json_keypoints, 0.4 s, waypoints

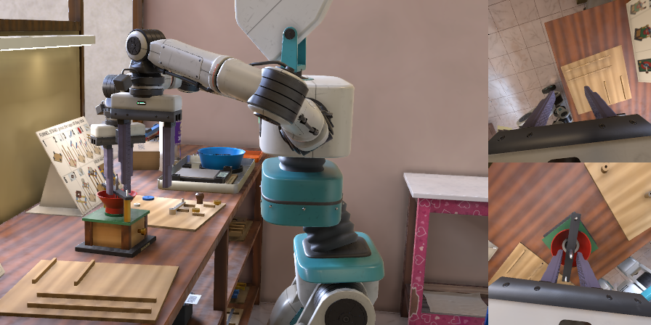R 499 -24 157, 0 0 -100, -85 -52 0, 35. L 370 370 273, 0 0 -100, 97 -24 0, 75. Base. Camera 170 1712 573, 1 -98 -19, -100 -1 3
{"right": {"points": [499.7, -24.4, 277.5, 522.9, -9.9, 157.5, 476.0, -38.6, 157.5]}, "left": {"points": [370.3, 369.9, 393.2, 416.0, 359.0, 273.1, 324.1, 381.4, 273.3]}, "base": [0.0, 0.0, 0.000]}

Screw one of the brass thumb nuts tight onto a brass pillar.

{"right": {"points": [499.5, -24.3, 312.2, 522.8, -10.0, 192.1, 476.0, -38.7, 192.2]}, "left": {"points": [370.3, 369.9, 393.2, 416.0, 359.0, 273.1, 324.1, 381.4, 273.4]}, "base": [-0.2, 0.0, 0.000]}
